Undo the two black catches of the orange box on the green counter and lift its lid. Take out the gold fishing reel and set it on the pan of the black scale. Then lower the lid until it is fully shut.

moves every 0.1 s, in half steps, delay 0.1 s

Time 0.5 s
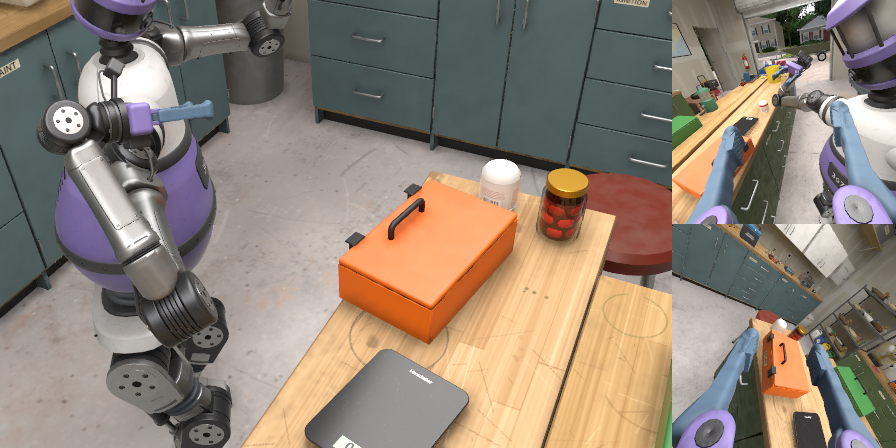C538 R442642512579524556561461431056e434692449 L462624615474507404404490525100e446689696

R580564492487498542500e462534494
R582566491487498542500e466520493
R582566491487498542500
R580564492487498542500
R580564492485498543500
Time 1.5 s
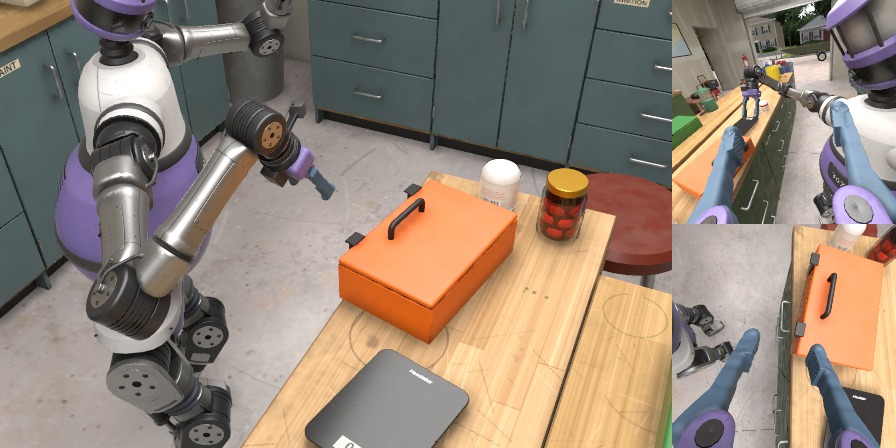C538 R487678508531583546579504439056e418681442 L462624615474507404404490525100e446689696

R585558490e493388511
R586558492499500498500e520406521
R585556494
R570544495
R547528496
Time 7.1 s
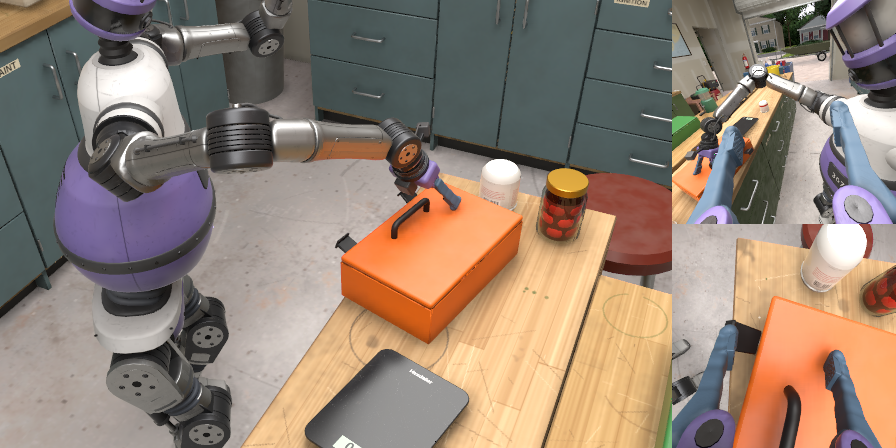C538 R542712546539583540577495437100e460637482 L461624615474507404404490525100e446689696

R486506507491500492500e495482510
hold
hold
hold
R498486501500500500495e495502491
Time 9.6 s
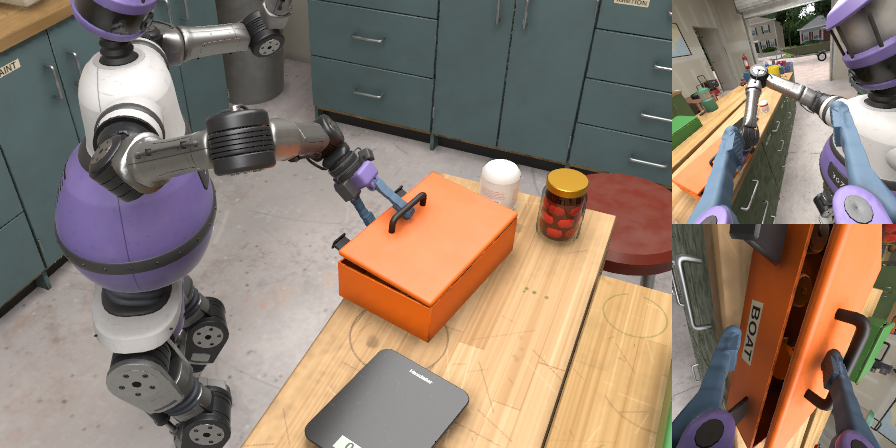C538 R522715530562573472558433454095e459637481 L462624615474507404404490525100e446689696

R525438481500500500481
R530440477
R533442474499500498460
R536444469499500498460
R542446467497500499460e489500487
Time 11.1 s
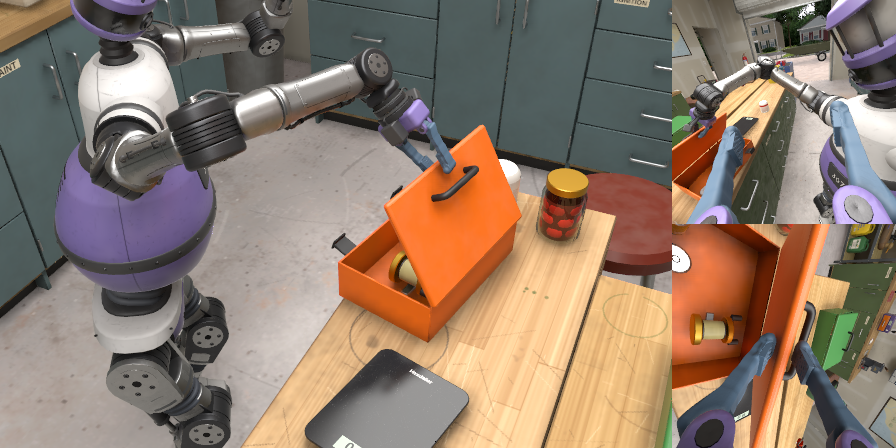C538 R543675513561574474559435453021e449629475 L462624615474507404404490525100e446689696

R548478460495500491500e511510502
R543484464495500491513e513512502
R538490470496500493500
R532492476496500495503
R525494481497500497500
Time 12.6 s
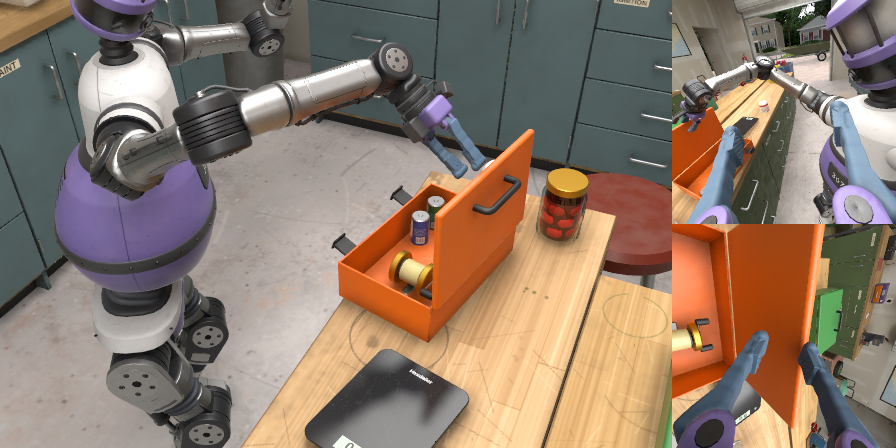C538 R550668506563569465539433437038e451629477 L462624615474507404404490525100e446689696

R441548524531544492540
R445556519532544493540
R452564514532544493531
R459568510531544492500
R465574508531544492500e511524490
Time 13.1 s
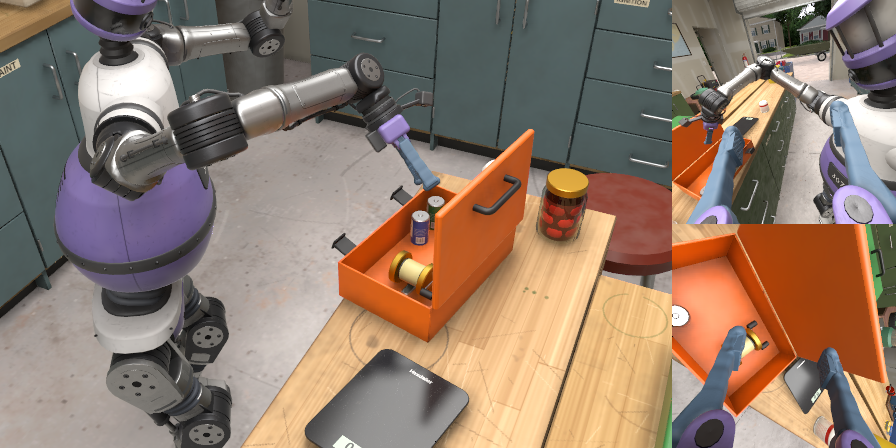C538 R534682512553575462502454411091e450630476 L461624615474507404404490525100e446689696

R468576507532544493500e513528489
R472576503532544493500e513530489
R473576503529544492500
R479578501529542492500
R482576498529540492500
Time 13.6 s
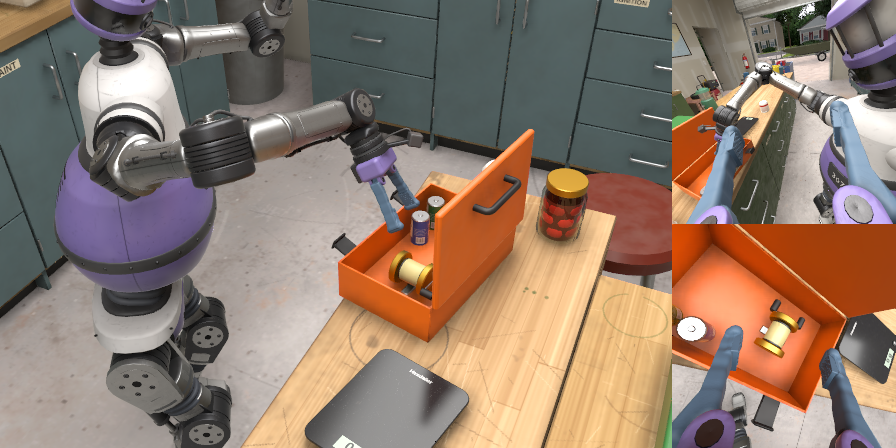C538 R525703513543583464460482410091e453637473 L462624615474507404404490525100e446689696

R489558498523532494500
R495538498515522495500
R499518498508512497500
hold
R500500500
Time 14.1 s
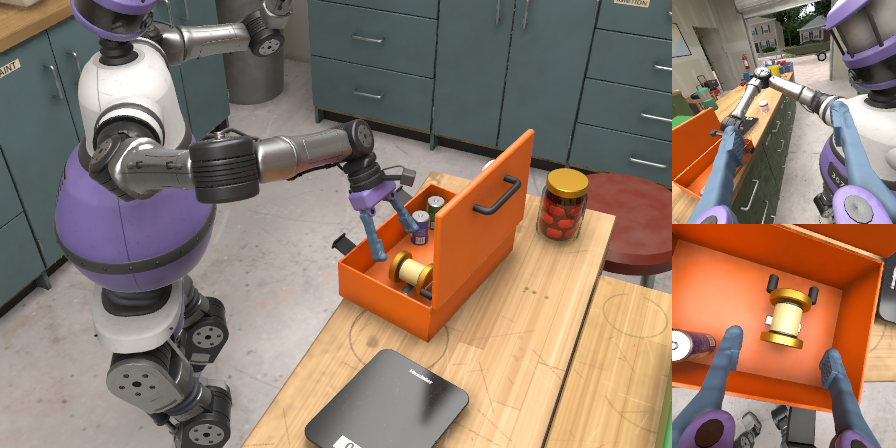C538 R523717513539586468437500422091e455642471 L462624615474507404404490525100e446689696

hold
R500502500
R503516497
R506532492
R508548491500498500500e509524497
R509556490e511516502
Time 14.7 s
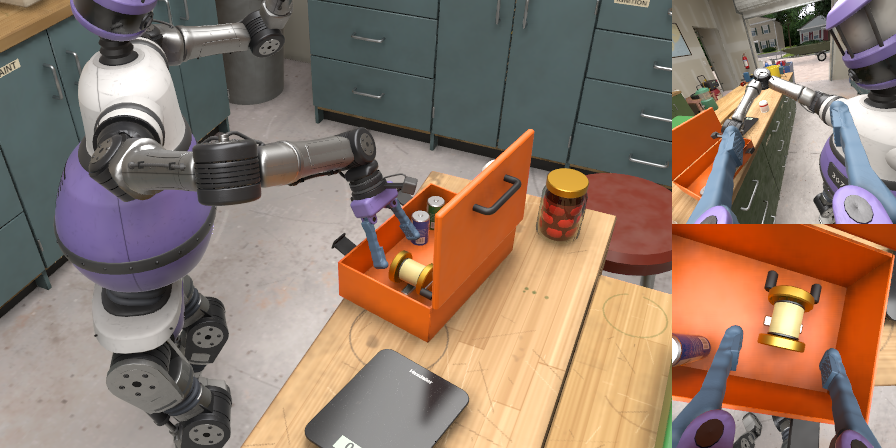C538 R524722512539587468437500422091e456644471 L462624615474507404404490525100e446689696

R509548490e513502513
R507532496500500500460e510500511
R504516499500500500460e503500503
R502506499500500500460
R499502498500500500460
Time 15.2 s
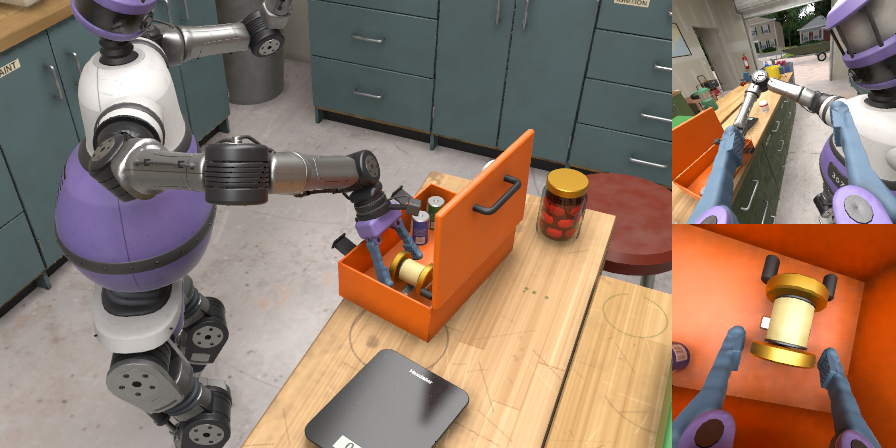C538 R525731510539587469438500422077e459646473 L462624615474507404404490525100e446689696

R499500498500500500460
R500500500500500500490
R500500500500500500490
R500500500500500500490
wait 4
R500486500
R499466498
R492438494
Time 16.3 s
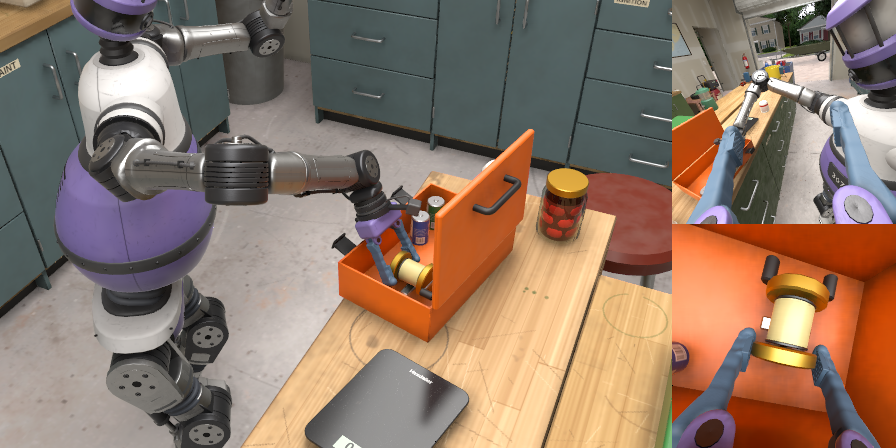C538 R525730510539587469438500422065e458646473 L462624615474507404404490525100e446689696

R481420487
R467416471
R455422456e434496444
R448436442
R446452430
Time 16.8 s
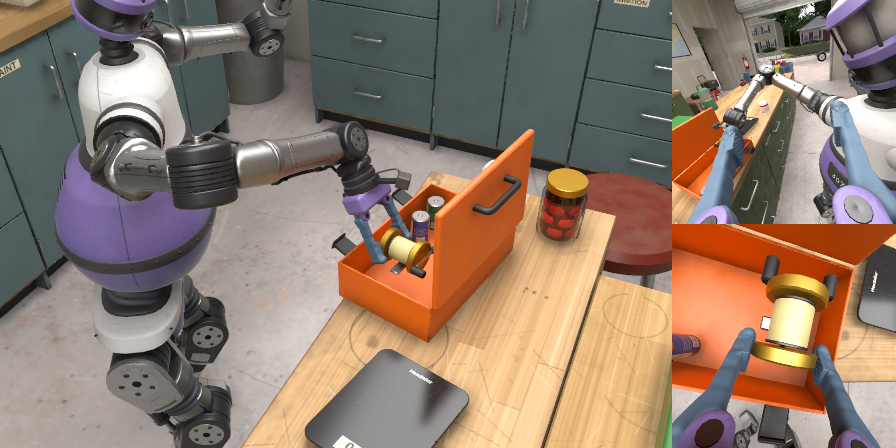C538 R518711504539587469438500421065e446641463 L462624615474507404404490525100e446689696

R451472417
R456488409498500501500
R465504404
R475514401497498499500
R487520401
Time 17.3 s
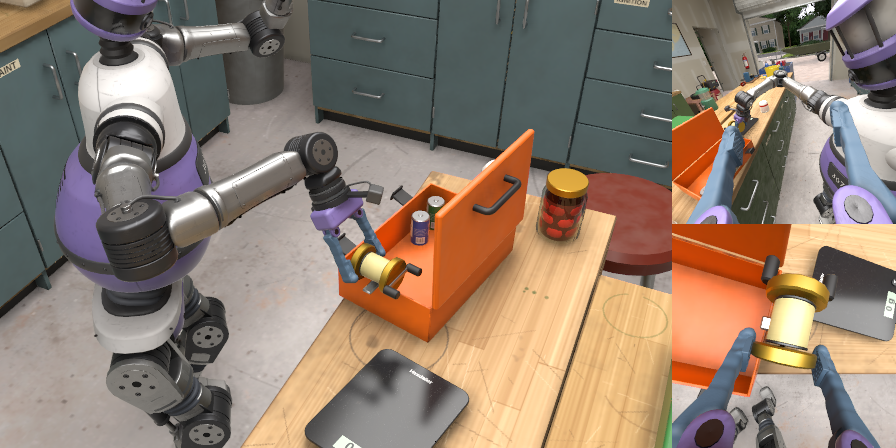C538 R506704481539587470439501421065e424658445 L462624615474507404404490525100e446689696

R497524399
R506524399e469580496
R513522401498500501500e475556500
R520518402e488532502
R527514411
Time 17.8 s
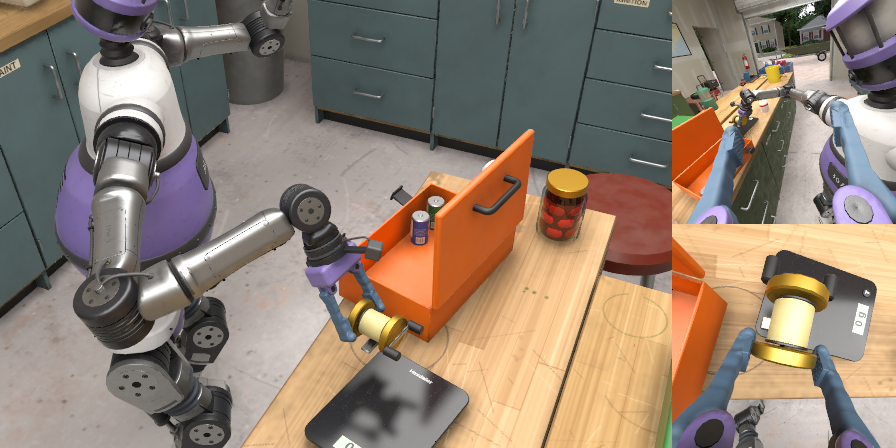C538 R505711454540587471440500420065e412684441 L462624615474507404404490525100e446689696

R522514433
R516508459
R508502480
hold
R499498498
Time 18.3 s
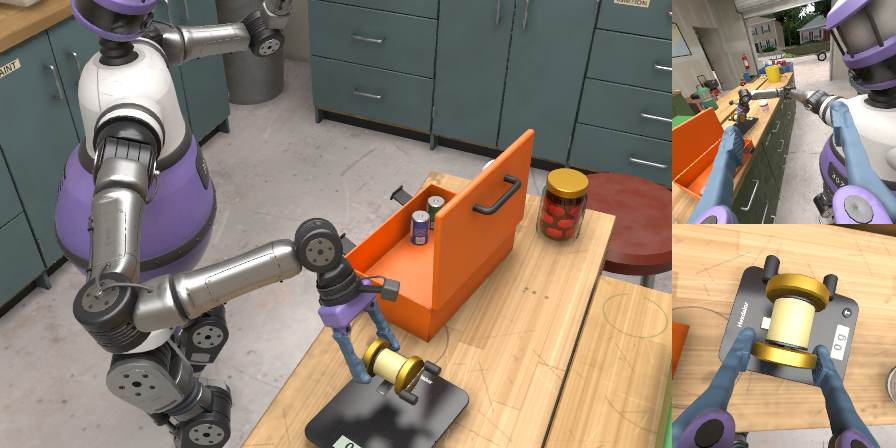C538 R510714438540587470440500420065e412685441 L462624615474507404404490525100e446689696

hold
R500500500
R501512502
R500528500
R500544500
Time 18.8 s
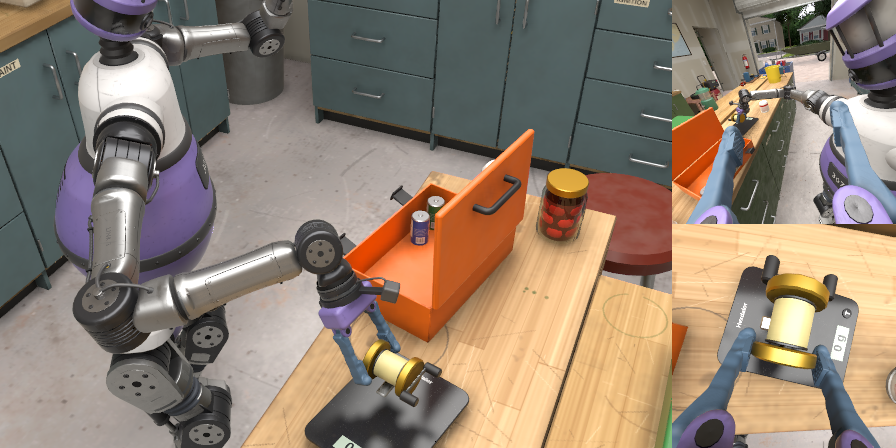C538 R510715438540587470440500420065e412686441 L462624615474507404404490525100e446689696

R500552500
R498542501
R498526501
R501514502
R500508500500500500527
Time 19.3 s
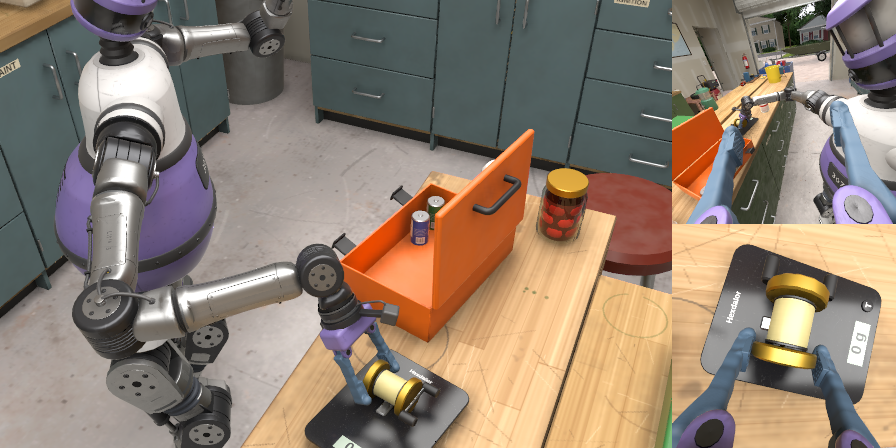C538 R510727438540587470440500420065e410689441 L462624615474507404404490525100e446689696

R500506500
hold
hold
hold
hold
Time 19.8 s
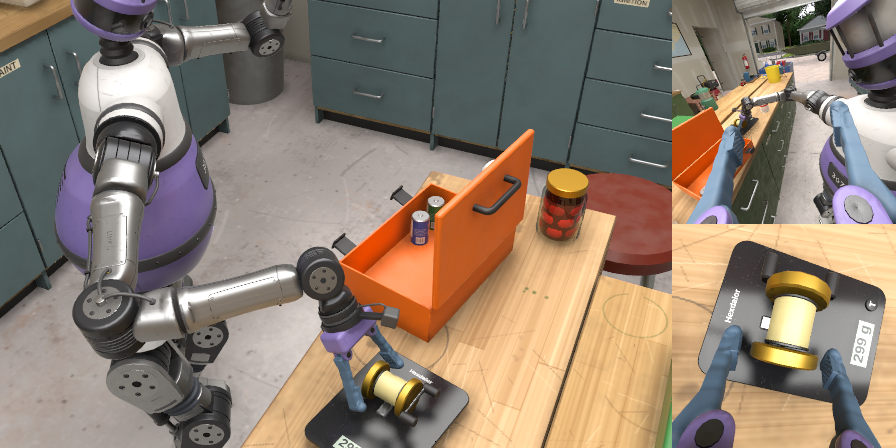C538 R511728438540587470440500420092e410689441 L462624615474507404404490525100e446689696

hold
R495484504
R490464508
R489440517496494501500
R490424527492488503500
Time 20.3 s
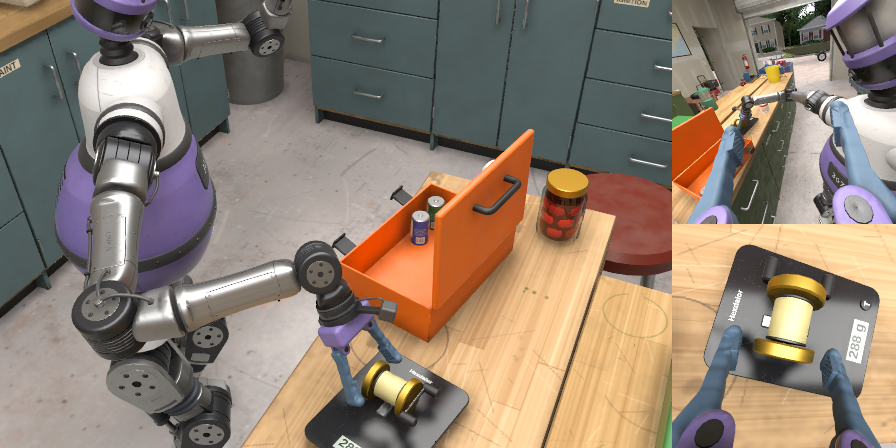C538 R509724439540587470440500420092e410690441 L462624615474507404404490525100e446689696

R498420539489478506500
R507426551486470507500
R511430556486468507500
R513432557486468507460
R514432559484468508460
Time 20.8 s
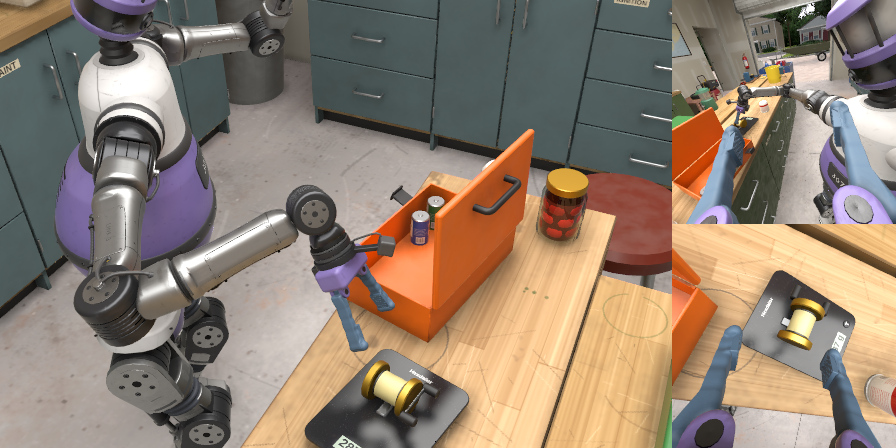C538 R510703450543585470459488409092e414680441 L462624615474507404404490525100e446689696

R516434560484468508462
R518434559486468507500
R520434559486466507500e525428519
R524436559486466507500e529432524
R528440558486468507500
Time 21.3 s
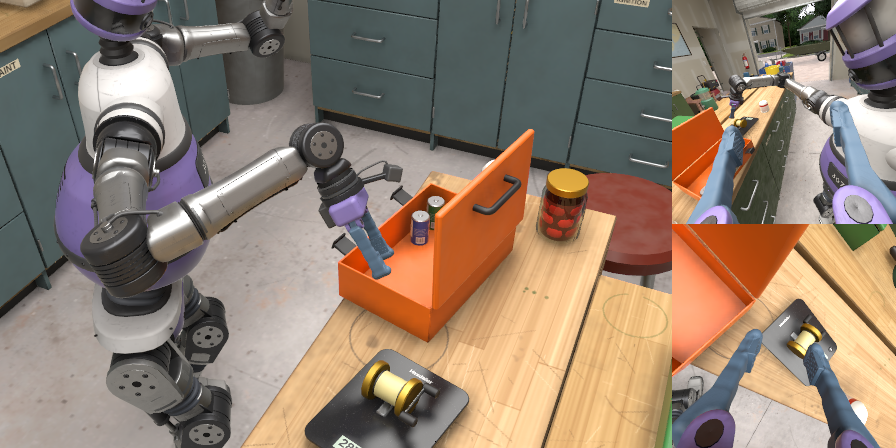C538 R514684467546584470491471405051e421658444 L462624615474507404404490525100e446689696

R535442558485468505500
R541444558485468505500
R549450557486466507500
R557456555486466507500
R564466552483468506500
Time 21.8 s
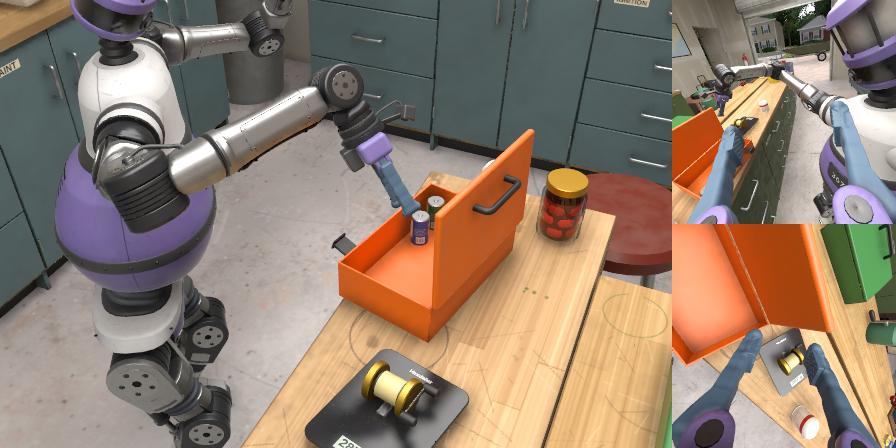C538 R525668483550583473523458412051e431638456 L461624615474507404404490525100e446689696

R569472548483468506500e553470556
R576480544485466505500
R581488538485466505500
R583494533485468505500
R581500525485470505500
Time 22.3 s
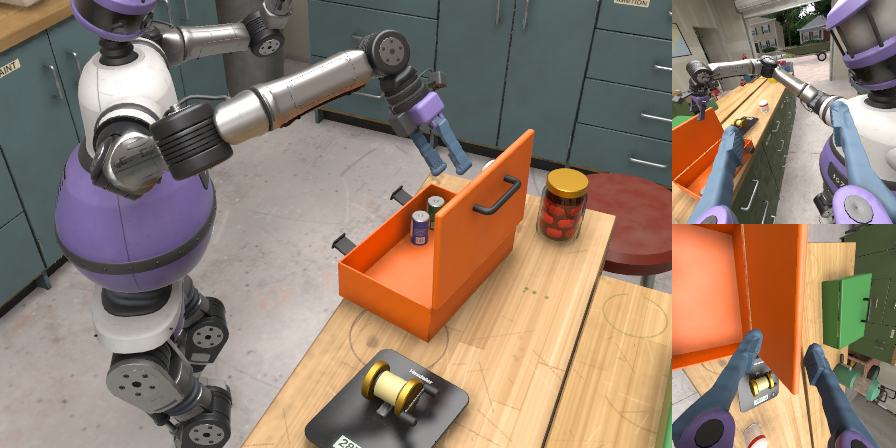C538 R545661496552582477551448431051e446629472 L462624615474507404404490525100e446689696

R564506514489474504500
R544508504492482503500
R522504497496492499500
hold
R499500498
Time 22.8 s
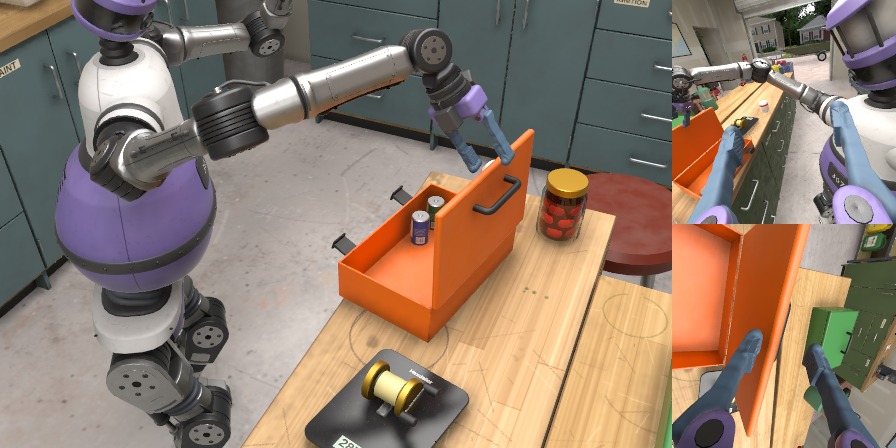C538 R560662500553582480565445448051e457630484 L462624615474507404404490525100e446689696

hold
hold
hold
R500510500500500500496
R500520500e503512490
R500534500
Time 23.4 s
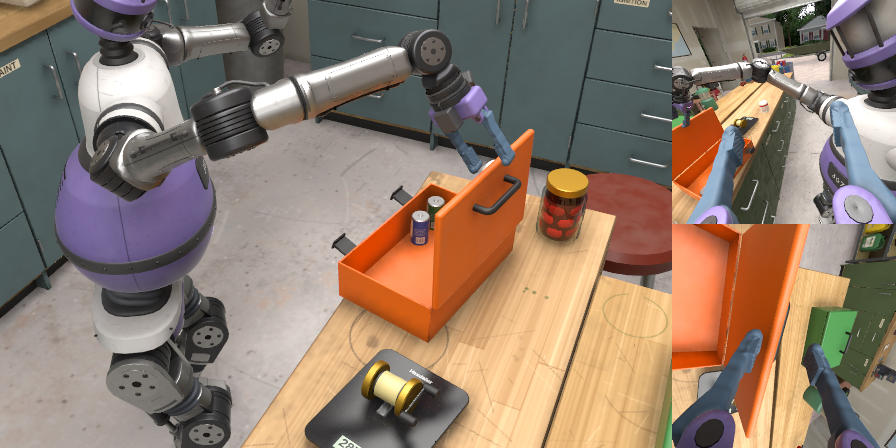C538 R560663500554582480565444448051e457631483 L461624615474507404404490525100e446689696

R500542500
R502536499
R498524501500500500486
R483510512499500498500
R468496524497500497487
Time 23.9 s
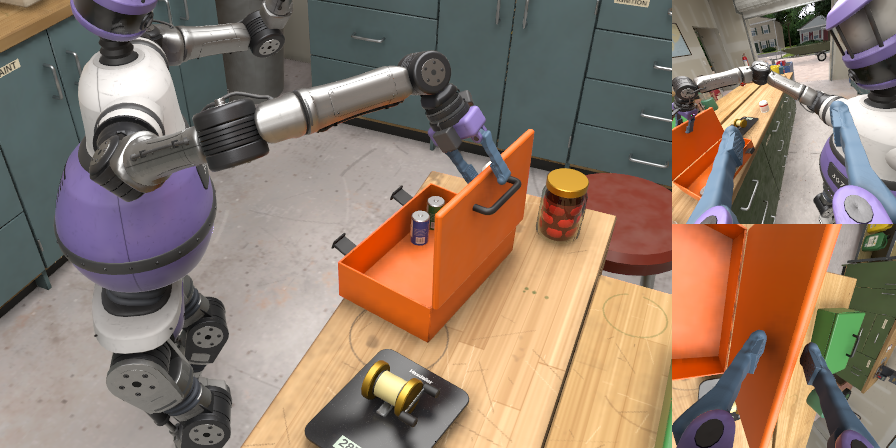C538 R560672500554582479565444448034e457634480 L462624615474507404404490525100e446689696

R458494533496500495500
R455500536496500495500
R450510540496500495500e480490486
R447520541496500495500e483494487
R450528540496500495500e487494492
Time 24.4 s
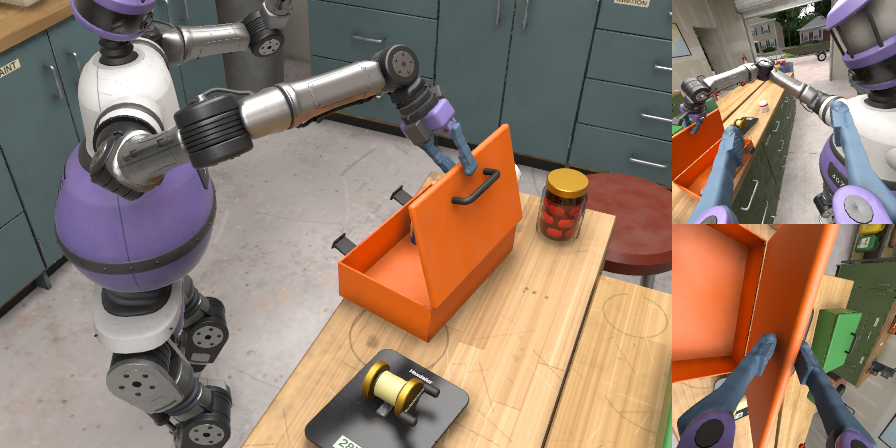C538 R549673509557578477562440450021e451630477 L461624615474507404404490525100e446689696

R457534536494500496500
R474538522494500494500
R488542508496500493500
R496542501497500497500
R498538501497500499500
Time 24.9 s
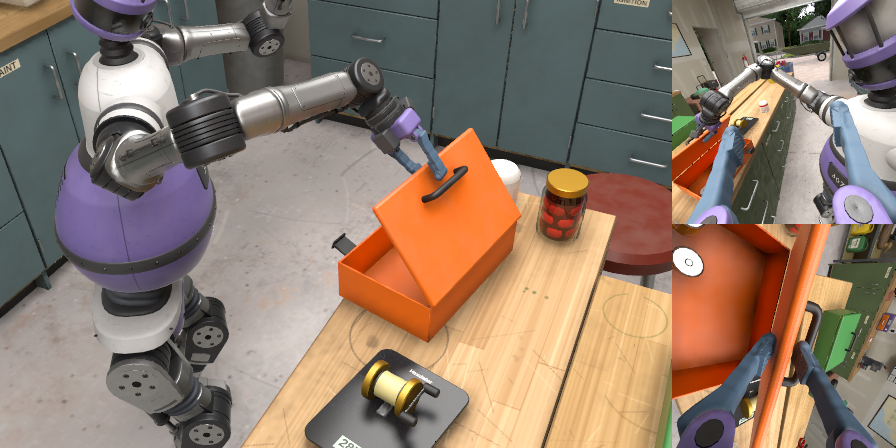C538 R539682517562573473558433453021e449629475 L461624615474507404404490525100e446689696

R489532510499500498500
R477530519500500500513
R469534526
R467540528501500502538e510508503
R467544528
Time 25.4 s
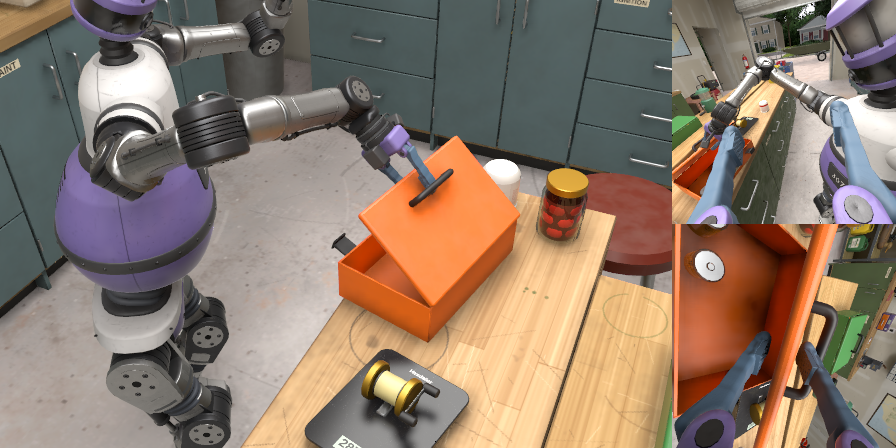C538 R534692520563572472558432454034e451630477 L461624615474507404404490525100e446689696

R469544526503500501540
R474542522
R476540517500500500520
R478542516
R481546517
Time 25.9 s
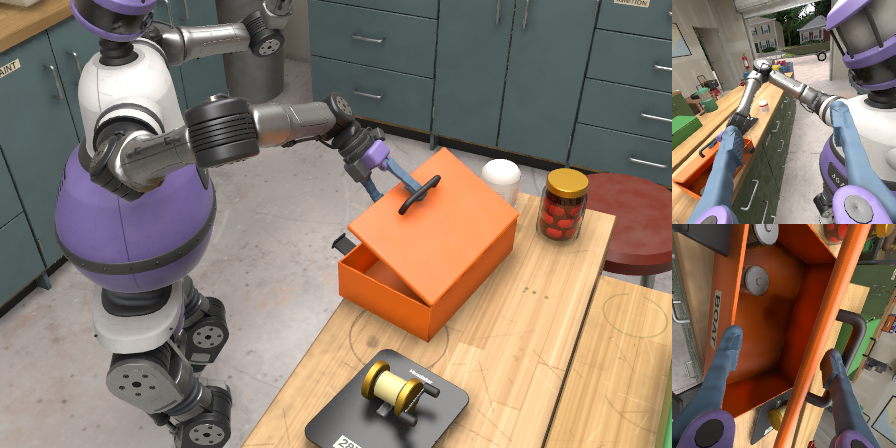C538 R526704527562573472558433454096e455632479 L462624615474507404404490525100e446689696

R484548514
R487548511
R488542508
R492532507
R493522504
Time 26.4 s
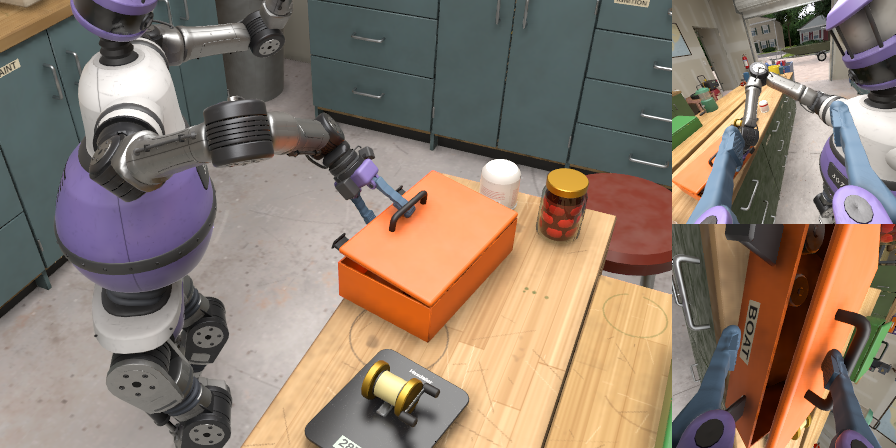C538 R522717531562573472558433454095e460635483 L462624615474507404404490525100e446689696

R495514504
R492506507e506508498
R487500511e504504499
R483498512
R480494515e502504499
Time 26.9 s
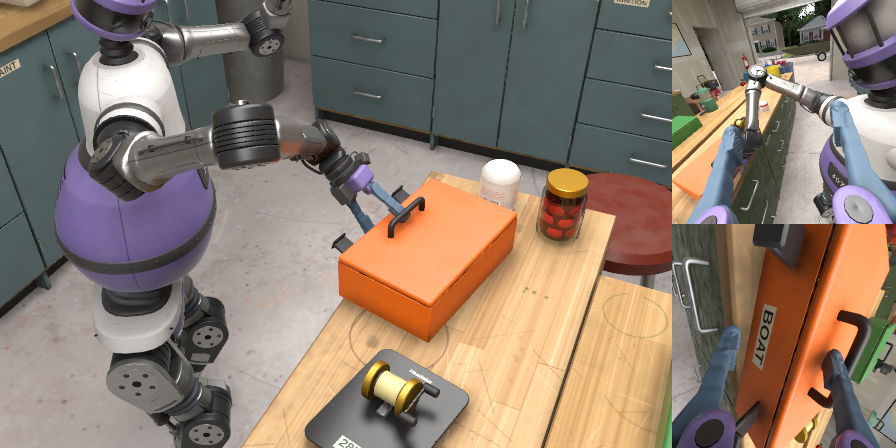C538 R519720533562573472558433454096e462637484 L462624615474507404404490525100e446689696

R477486519e502510495
R475478519e499502498
R474466522
R470452525
R469440526
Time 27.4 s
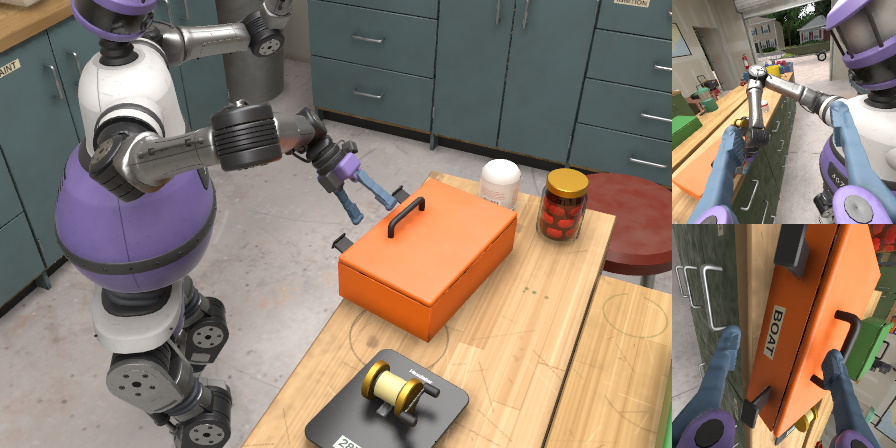C538 R513715538562573472558433454096e462636485 L462624615474507404404490525100e446689696

R469440526
R480462515
hold
hold
hold
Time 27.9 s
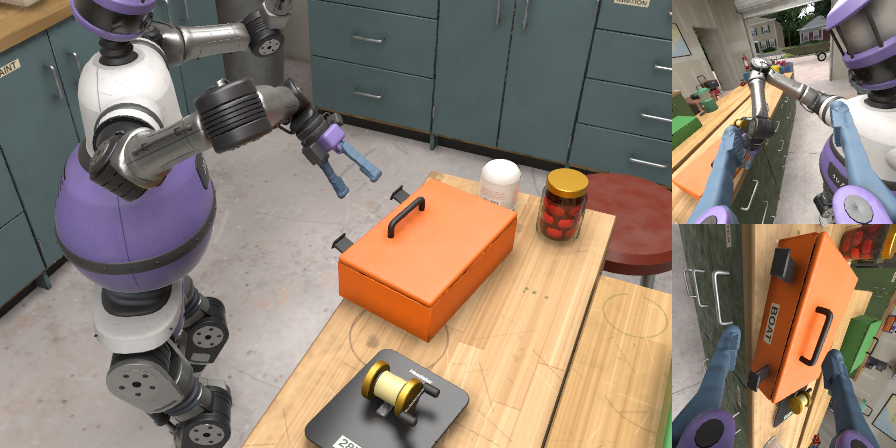C538 R506703543562573472558433454096e458629487 L461624615474507404404490525100e446689696

hold
hold
hold
hold
hold
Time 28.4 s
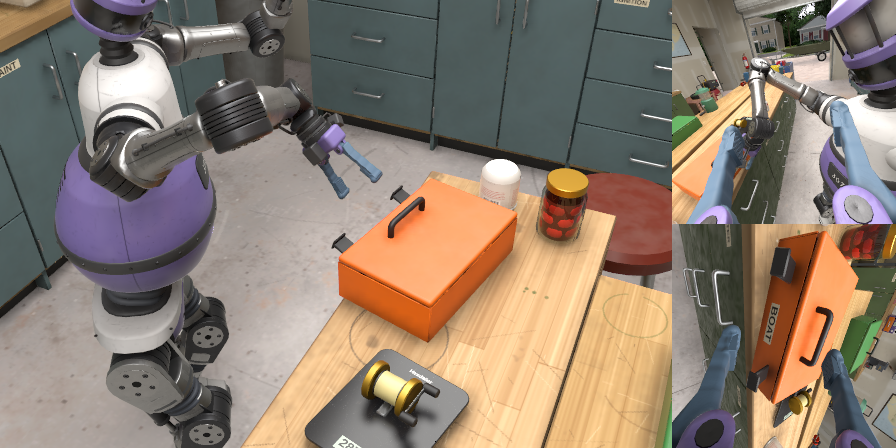C538 R507704543562573472558433454096e458630487 L462624615474507404404490525100e446689696

hold
hold
hold
hold
hold
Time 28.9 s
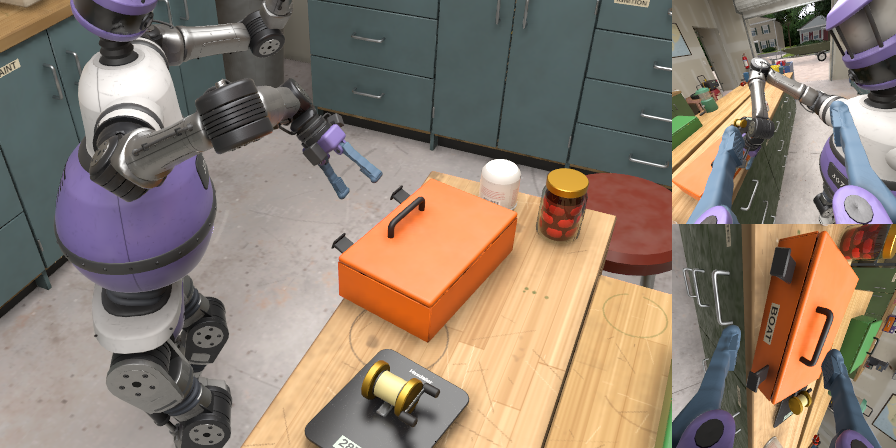C538 R507704543562573472558433454096e458630487 L462624615474507404404490525100e446689696

done
